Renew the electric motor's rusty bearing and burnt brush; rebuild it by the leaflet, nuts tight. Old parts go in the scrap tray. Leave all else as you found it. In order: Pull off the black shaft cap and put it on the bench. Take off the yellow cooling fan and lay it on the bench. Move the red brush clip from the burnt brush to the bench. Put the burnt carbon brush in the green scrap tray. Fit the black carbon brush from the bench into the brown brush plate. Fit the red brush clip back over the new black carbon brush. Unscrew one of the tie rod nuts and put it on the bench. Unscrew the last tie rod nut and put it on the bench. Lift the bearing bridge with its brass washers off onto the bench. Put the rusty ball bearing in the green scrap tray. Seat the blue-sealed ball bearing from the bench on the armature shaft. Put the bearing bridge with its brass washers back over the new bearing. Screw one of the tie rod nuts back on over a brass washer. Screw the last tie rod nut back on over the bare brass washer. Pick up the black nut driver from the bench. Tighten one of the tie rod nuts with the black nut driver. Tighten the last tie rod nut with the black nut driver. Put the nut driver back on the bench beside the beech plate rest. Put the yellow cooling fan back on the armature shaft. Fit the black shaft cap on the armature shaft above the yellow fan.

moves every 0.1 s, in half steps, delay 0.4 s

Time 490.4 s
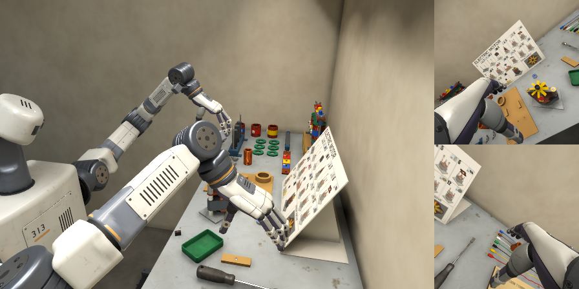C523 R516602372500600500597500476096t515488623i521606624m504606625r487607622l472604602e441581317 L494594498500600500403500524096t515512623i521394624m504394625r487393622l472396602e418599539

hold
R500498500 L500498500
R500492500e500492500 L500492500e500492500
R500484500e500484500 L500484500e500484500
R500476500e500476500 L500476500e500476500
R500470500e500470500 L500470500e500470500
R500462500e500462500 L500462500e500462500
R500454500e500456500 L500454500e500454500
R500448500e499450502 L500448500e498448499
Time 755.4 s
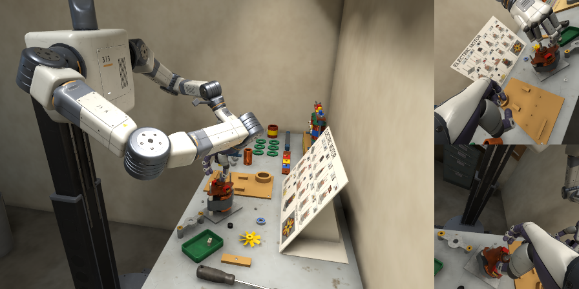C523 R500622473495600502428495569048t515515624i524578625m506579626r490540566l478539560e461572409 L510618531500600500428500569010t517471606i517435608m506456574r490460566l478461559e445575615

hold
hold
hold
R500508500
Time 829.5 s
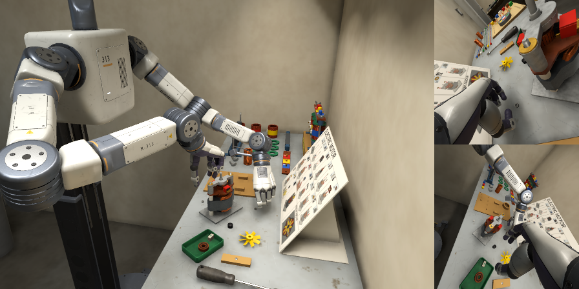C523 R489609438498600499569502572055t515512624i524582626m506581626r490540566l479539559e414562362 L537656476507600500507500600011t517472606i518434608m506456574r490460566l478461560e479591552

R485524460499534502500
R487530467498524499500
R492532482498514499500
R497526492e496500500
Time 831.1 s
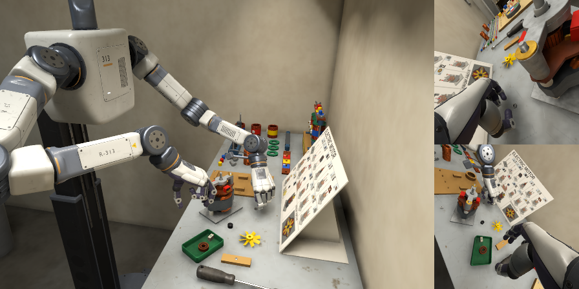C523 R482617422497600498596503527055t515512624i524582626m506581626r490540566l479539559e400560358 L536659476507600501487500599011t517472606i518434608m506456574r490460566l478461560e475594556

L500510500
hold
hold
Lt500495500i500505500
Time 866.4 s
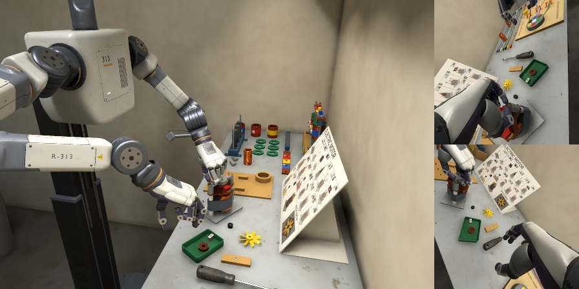C523 R477614396497600498596503527055t515512624i524582626m506581626r490540566l479539559e384543354 L494629466507600503468499595000t517465606i519444608m507457568r490460560l479461555e476590569

L503500499497534501500t500501500i500499500m500500501r500500501l500500501
Lt499503500i499497500
L503500499500502500500i499496500
Lt500502500
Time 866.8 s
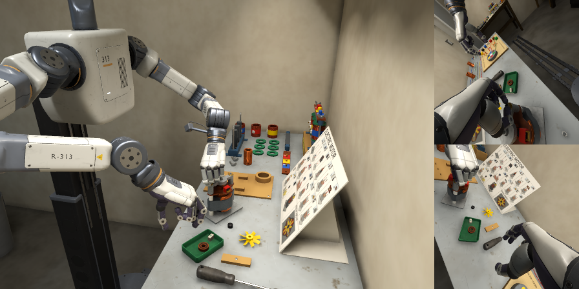C523 R476614396497600498596503527055t515512624i524582626m506581626r490540566l479539559e384543354 L494629465507600498540499592000t517466606i519444608m507457565r490460558l479460553e486580567

L500500500500498500500t500499500i499497500m500500502r500500502l500500501
L500500500500466500500i500498500m500500505r500500503l501501503
L499500502500428500500m500500506r500500504l501501504e472524530
L499500504500402500500r500499503l500500504
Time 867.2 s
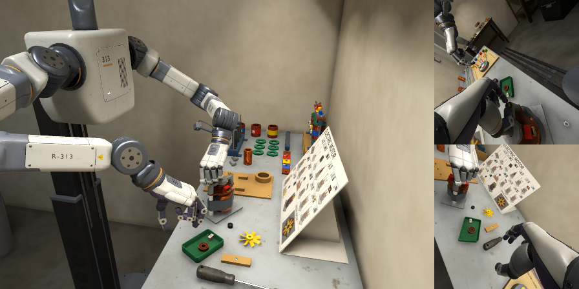C523 R477614396497600498596503527055t515512624i524582626m506581626r490540566l479539559e384543354 L494629465506600497546500589004t517468606i518441608m507457567r490460559l478460554e486580566

L499500504500396500500t501500500m499500503r500500502l500500502
L501500503500392500500r500500502l500500501
L503500499501390498500
L501500498501388498500l500500501
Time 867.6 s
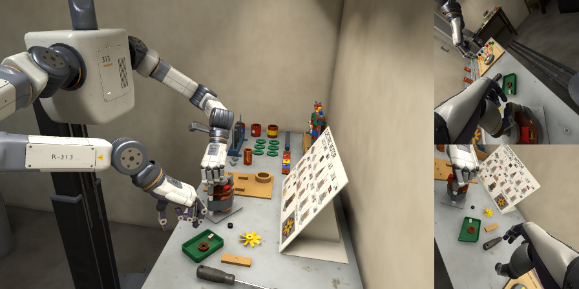C523 R477614396497600498596503527055t515512624i524582626m506581626r490540566l479539559e384543354 L494629466507600499516500599004t517467606i518439608m507457572r491460563l479461557e482584570

L500500500501388498500t500499500i500501500
L499500502501386498500t500495500i501505500
L499500504501388498500
L497500501503416499500t500501500i500505500
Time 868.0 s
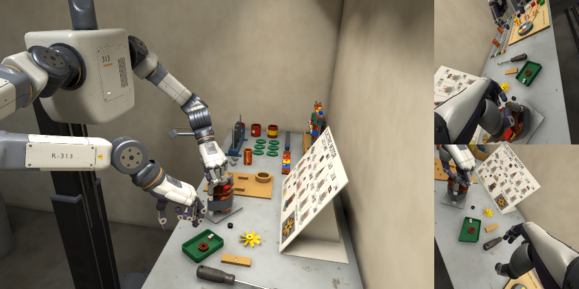C523 R477614396497600498596503527055t515512624i524582626m506581626r490540566l479539559e384543354 L494629466505600504445499583004t518467606i518439608m506457574r491460565l479461559e470597565

L498500499503458499500i500505500
L501502498502514501500t500501499i500502499
L502504501502568501500t500497498i500503497m500499499r499500499l501499498
L501502503502600501500i501503497m500500497r500500497l501500497e551464592
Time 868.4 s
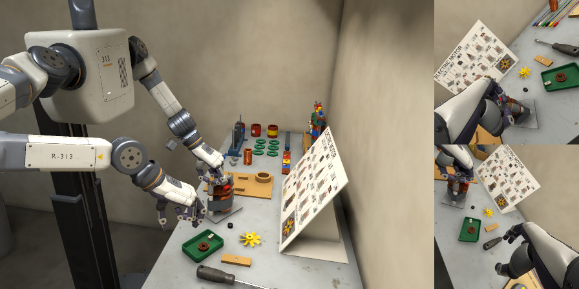C523 R476614396497600498596503527055t515512624i524582626m506581626r490540566l479539559e384543354 L494629467502600506402500521000t517465607i519443608m506457574r491460565l478461560e459606547

L501500503500610500500t501494498i501505498l501500497
L500500500500612500500i501506497m500500497r500500497l500500497
L499502497499614502500m500500497r500500497
L499502497499612502500t500494498i501508496m500500497l500500498
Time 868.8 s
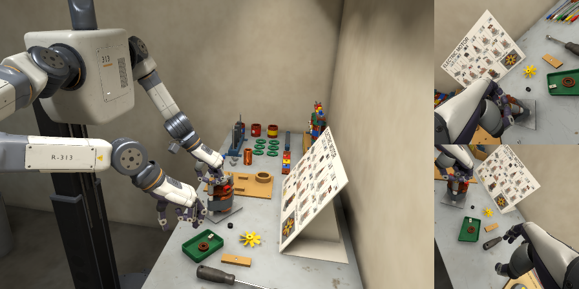C523 R477614396497600498596503527055t515512624i524582626m506581626r490540566l479539559e384543354 L494629466503600507408500540001t518466606i519444608m506457573r490460565l479461559e464603556

L499502497499608502500m500500497r500500497l501499498
L499502497499606502500m500500497l501499498
L498502499499606502500m500500497r500499497l500499498
L498502499497588501500
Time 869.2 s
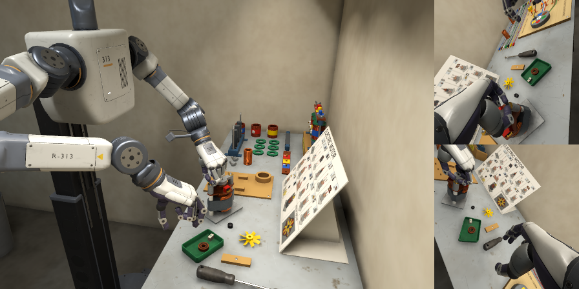C523 R477614396497600498596503527055t515512624i524582626m506581626r490540566l479539559e384543354 L494629466507600504463499593000t518465606i519444608m506457569r490460561l479461555e476591569

L498502499497550501500m500499498l500499498
Lm500499498r499499499
L500502500500504500500
hold
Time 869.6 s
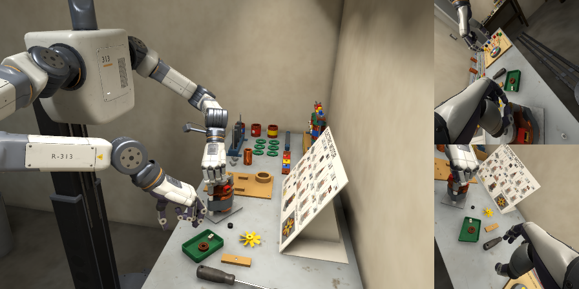C523 R477614396497600498596503527055t515512624i524582626m506581626r490540566l479539559e384543354 L494629466507600498534499594000t518465606i518444608m506457565r491459558l479460553e486580567

Lm500499499r500499499l500499499
Lt500495498i501506497
Lt500498499i500502499l500501500
Lt500501500i500499500m500501501r500501501l500501501
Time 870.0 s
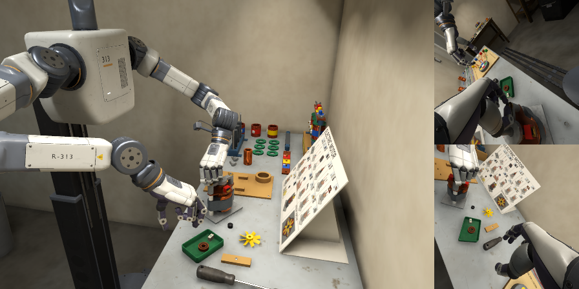C523 R477614396497600498596503527055t515512624i524582626m506581626r490540566l479539559e384543354 L494629465506600497547500588000t518465606i519444608m506456563r490459557l479459551e487579566

Lt500503500i500497500
Lt500504501i499496500
Lt500503500
L500500500500496500500t500500501i499497500m500501504r500500502l501500501
L499500502500462500500t500499500i500498500m500500506r500499504l500500503
